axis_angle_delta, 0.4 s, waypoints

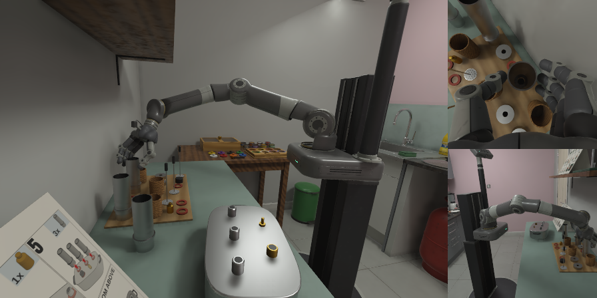R 840 71 138, 22 58 -79, 94 -35 0, 62, tips 0 -44 176, 30 42 178, 0 42 178, -30 41 178. Base. Camera 446 896 419, 2 -97 -24, -100 -3 4

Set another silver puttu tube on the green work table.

position: -0.1 0.0 -0.4; rotation: -0.19 -0.16 -0.97 0.2; gripper: 5.2; thumb: 0.0 0.8 0.0; index: 0.0 -0.9 0.0; middle: 0.0 -0.8 0.0; ring: 0.0 -0.9 0.0
base: 0.0 0.0 0.0
